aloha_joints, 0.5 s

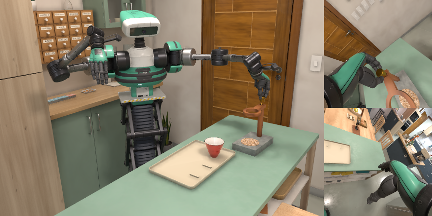R joints 84 60 -47 114 -108 100 -136, 465 -245 397, 0 0 -100, 100 0 0, 96, tips 15 -12 123, 21 106 124, 4 106 125, -13 107 122, -28 104 102. L joints 96 48 -87 52 55 -115 117, 524 525 254, 0 0 -100, 53 -85 0, 21, tips 15 -27 124, 23 -63 125, 6 -63 126, -10 -43 56, -22 -41 51. Torso joints 340. Base. Camera 1775 -295 674, -92 22 -31, 24 97 -3
[1.672, 0.838, -1.520, 0.899, 0.969, -2.013, 2.036, 0.21, 0.015, -0.027, 0.124, 0.023, -0.063, 0.125, 0.006, -0.063, 0.126, -0.010, -0.043, 0.056, -0.022, -0.041, 0.051, 1.469, 1.052, -0.812, 1.989, -1.890, 1.749, -2.378, 1.00, 0.015, -0.012, 0.123, 0.021, 0.106, 0.124, 0.004, 0.106, 0.125, -0.013, 0.107, 0.122, -0.028, 0.104, 0.102, 0.340, 0.000, 0.000, 0.000]

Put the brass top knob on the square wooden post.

[1.637, 0.853, -1.512, 0.926, 0.973, -1.996, 2.063, 0.06, 0.016, -0.047, 0.118, 0.022, -0.052, 0.122, 0.005, -0.053, 0.121, -0.010, -0.043, 0.055, -0.021, -0.041, 0.052, 1.468, 1.053, -0.812, 1.989, -1.890, 1.749, -2.378, 1.00, 0.015, -0.012, 0.123, 0.021, 0.106, 0.124, 0.004, 0.106, 0.125, -0.013, 0.107, 0.122, -0.028, 0.104, 0.102, 0.340, 0.000, 0.000, 0.000]
